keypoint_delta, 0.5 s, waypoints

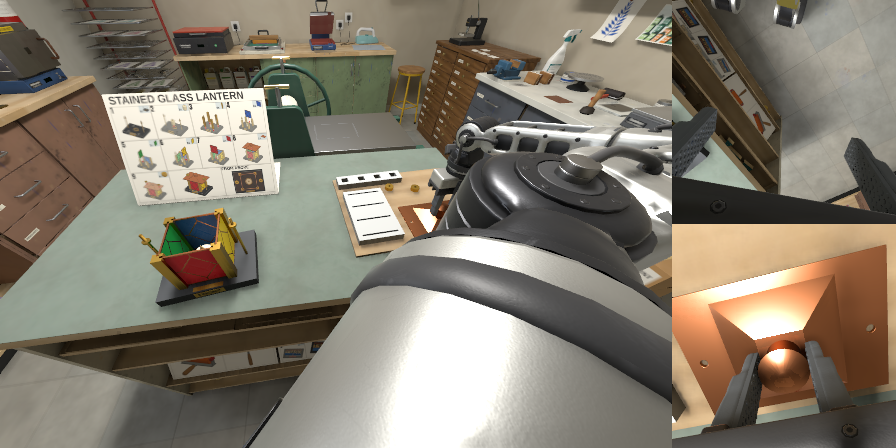R 289 417 448, 0 100 0, 98 0 19, 37. L -247 162 -80, 0 100 0, -60 0 -80, 110. Base. Head -53 47. Camera 462, 0 73 69, 100 0 0

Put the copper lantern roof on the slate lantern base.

R492472498535499506463499492 L500500500 B500500500 E501500
